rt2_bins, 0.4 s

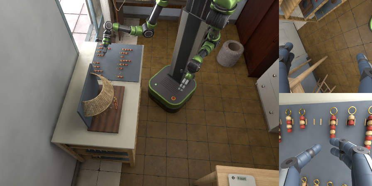R 538 -466 69, 29 -6 -95, -68 -72 -16, 18, tips 0 -18 145, 12 17 147, -12 17 146. L 300 252 22, 52 7 -85, -84 -11 -53, 126, tips 0 75 145, 12 -74 147, -12 -74 146. Base. Camera 1151 572 1340, -36 -35 -86, -70 71 0

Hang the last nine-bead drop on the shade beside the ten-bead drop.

0 98 76 117 140 170 116 220 128 128 128 128 128 128 128 128 128 128 128 128 128 128 128 0 128 128 128 128 128 128 128 128 128 128 128 128
